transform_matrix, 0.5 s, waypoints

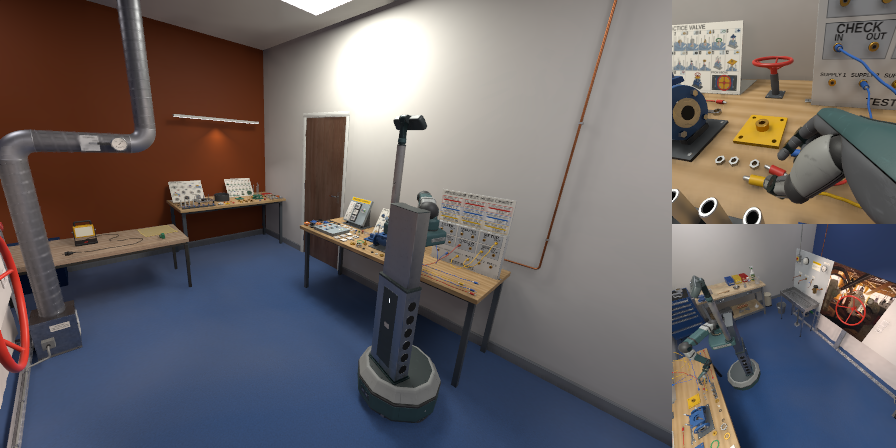R 330 383 863, -10 67 -73, 99 14 -2, 13, tips 15 27 124, 15 67 125, 6 43 74. Base. Camera -1212 -1176 1711, 46 84 -28, 88 -47 5
matrix: -0.089 0.991 -0.104 0.330 0.729 0.136 0.671 0.383 0.679 -0.016 -0.734 0.863; gripper: 0.013; thumb: 0.015 0.027 0.124; index: 0.015 0.067 0.125; middle: 0.006 0.043 0.074
base: 0.000 0.000 0.000

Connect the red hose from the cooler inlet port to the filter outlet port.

matrix: -0.088 0.991 -0.099 0.330 0.730 0.131 0.671 0.382 0.678 -0.013 -0.735 0.846; thumb: 0.015 0.026 0.124; index: 0.016 0.067 0.125
